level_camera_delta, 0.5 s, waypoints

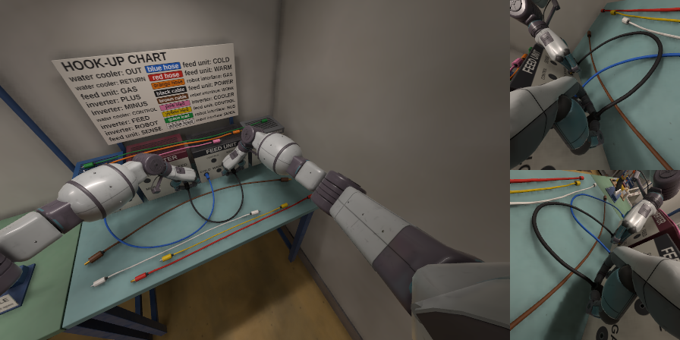R -115 690 699, -6 95 30, -89 8 -44, 7, tips 26 38 133, 27 75 134, 9 56 78. L -332 690 595, -20 95 22, -89 -8 -45, 7, tips 26 -38 133, 27 -74 135, 9 -56 78. Base. Camera 735, 0 69 72, 100 0 0

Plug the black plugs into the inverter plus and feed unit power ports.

R496500510500500500493t501519491i503482490m500500500 L494498510500500500493t501479491i504520490m500499499 B500500500
